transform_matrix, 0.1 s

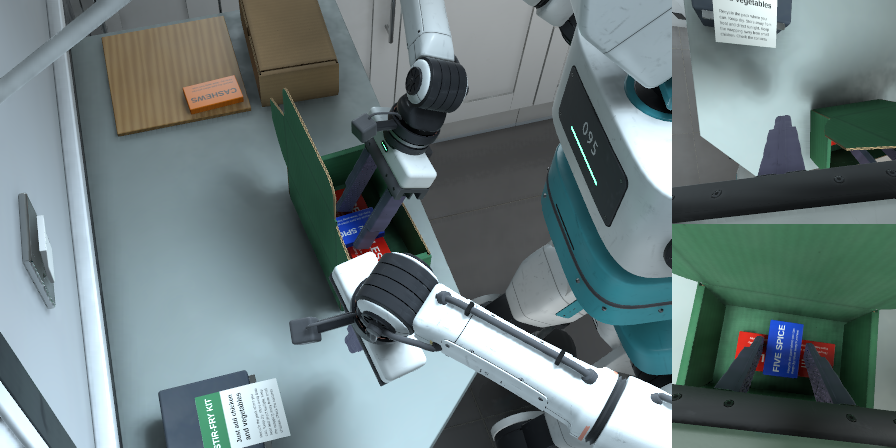R 439 -46 958, 39 8 -92, 21 -98 0, 60. L 476 182 1031, 7 -33 -94, 29 -89 34, 0. Base. Camera 577 657 1931, -9 -58 -81, -99 15 0
right matrix: 0.896 0.208 0.393 0.439 0.191 -0.978 0.082 -0.046 0.401 0.002 -0.916 0.958; gripper: 0.060
left matrix: 0.954 0.293 0.067 0.476 0.299 -0.894 -0.334 0.182 -0.038 0.338 -0.940 1.031; gripper: 0.000
base: 0.000 0.000 0.000

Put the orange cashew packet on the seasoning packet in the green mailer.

right matrix: 0.895 0.208 0.396 0.441 0.190 -0.978 0.084 -0.052 0.405 0.000 -0.915 1.008
left matrix: 0.954 0.294 0.067 0.476 0.299 -0.894 -0.334 0.182 -0.038 0.338 -0.940 1.031
